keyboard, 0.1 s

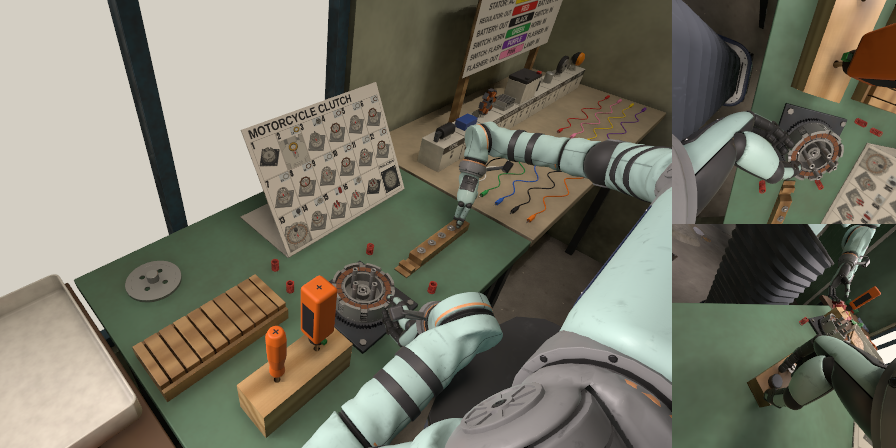R 351 673 822, 0 100 0, -43 0 -90, 17, tips 13 19 105, 13 59 105, 5 36 62. L 129 593 476, -34 23 91, -3 -97 24, 18, tips 13 -24 104, 20 -54 105, 6 -55 105. Base. Camera 709, 4 65 76, 100 -6 0

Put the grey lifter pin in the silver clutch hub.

R> x16 thumb 0 3 0 index 0 -3 0
